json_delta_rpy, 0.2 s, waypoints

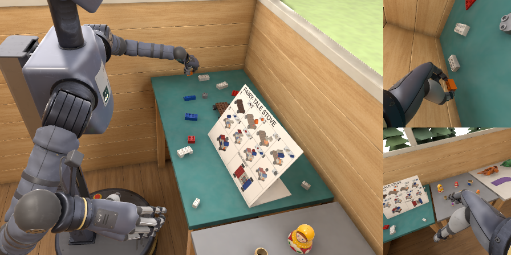R 260 -441 1142, 30 64 -71, 90 -43 0, 96, tips 15 -12 123, 21 106 124, 4 106 125, -13 107 122, -28 104 102. L 465 641 844, -18 47 -87, -94 -35 0, 15, tips 15 -26 125, 15 -67 126, 7 -45 63, -10 -42 56, -22 -41 51. Base. Camera 324 -821 1723, 9 74 -67, 100 -7 5

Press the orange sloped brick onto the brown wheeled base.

{"right": {"position": {"x": -0.1, "y": -0.3, "z": -0.1}, "thumb": {"thumb_x": 0.0, "thumb_y": 0.1, "thumb_z": 0.0}}, "left": {"position": {"x": 2.6, "y": -3.2, "z": 10.9}, "rotation": {"roll": 0.0, "pitch": 0.0, "yaw": -2.5}, "grip": 0.00, "thumb": {"thumb_x": 1.1, "thumb_y": -17.7, "thumb_z": -5.0}, "index": {"index_x": 2.4, "index_y": 16.5, "index_z": -4.6}, "middle": {"middle_x": 0.0, "middle_y": -0.1, "middle_z": -0.2}, "ring": {"ring_x": -1.0, "ring_y": -1.9, "ring_z": -0.8}, "little": {"little_x": 0.3, "little_y": -0.1, "little_z": -0.3}}}
